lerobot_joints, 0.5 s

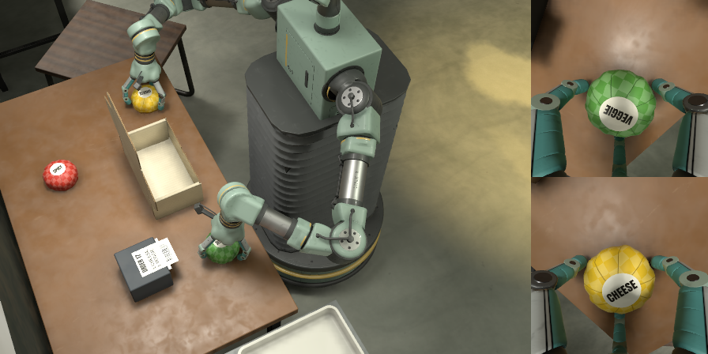R joints 59 55 -53 113 -146 119 -105, 481 -288 25, 16 9 -98, 42 -91 -2, 103, tips 0 -59 147, 50 29 147, -52 31 146. L joints 59 56 -53 112 -145 117 -105, 485 298 25, 17 -10 -98, -42 -91 2, 98, tips 0 59 146, 49 -28 146, -48 -28 146. Torso joints 266. Base. Camera 739 1068 1553, -25 -50 -83, -89 45 0
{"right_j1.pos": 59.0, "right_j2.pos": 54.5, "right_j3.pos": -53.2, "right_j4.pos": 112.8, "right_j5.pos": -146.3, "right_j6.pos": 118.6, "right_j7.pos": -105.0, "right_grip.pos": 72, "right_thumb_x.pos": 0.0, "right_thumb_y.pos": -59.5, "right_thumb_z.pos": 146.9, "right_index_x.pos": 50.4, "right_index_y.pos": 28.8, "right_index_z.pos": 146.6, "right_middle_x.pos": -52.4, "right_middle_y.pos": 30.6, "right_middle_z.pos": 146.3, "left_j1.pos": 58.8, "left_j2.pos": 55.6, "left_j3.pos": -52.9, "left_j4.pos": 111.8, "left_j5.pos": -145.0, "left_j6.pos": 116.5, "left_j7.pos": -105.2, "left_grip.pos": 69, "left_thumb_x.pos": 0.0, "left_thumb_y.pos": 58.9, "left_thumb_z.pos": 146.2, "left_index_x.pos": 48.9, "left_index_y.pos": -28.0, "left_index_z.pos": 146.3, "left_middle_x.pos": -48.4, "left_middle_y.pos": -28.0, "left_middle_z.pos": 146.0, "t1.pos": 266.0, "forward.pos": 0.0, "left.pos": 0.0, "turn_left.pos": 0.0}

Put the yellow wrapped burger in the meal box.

{"right_j1.pos": 58.5, "right_j2.pos": 54.6, "right_j3.pos": -52.7, "right_j4.pos": 112.9, "right_j5.pos": -146.1, "right_j6.pos": 118.0, "right_j7.pos": -104.9, "right_grip.pos": 66, "right_thumb_x.pos": 0.0, "right_thumb_y.pos": -56.3, "right_thumb_z.pos": 146.9, "right_index_x.pos": 49.4, "right_index_y.pos": 28.8, "right_index_z.pos": 146.5, "right_middle_x.pos": -43.9, "right_middle_y.pos": 25.7, "right_middle_z.pos": 147.2, "left_j1.pos": 58.8, "left_j2.pos": 55.7, "left_j3.pos": -52.8, "left_j4.pos": 111.9, "left_j5.pos": -144.9, "left_j6.pos": 116.5, "left_j7.pos": -105.2, "left_grip.pos": 56, "left_thumb_x.pos": 0.0, "left_thumb_y.pos": 50.1, "left_thumb_z.pos": 146.8, "left_index_x.pos": 37.8, "left_index_y.pos": -22.2, "left_index_z.pos": 146.0, "left_middle_x.pos": -36.2, "left_middle_y.pos": -20.1, "left_middle_z.pos": 145.6, "t1.pos": 266.0, "forward.pos": 0.2, "left.pos": 0.2, "turn_left.pos": 0.0}
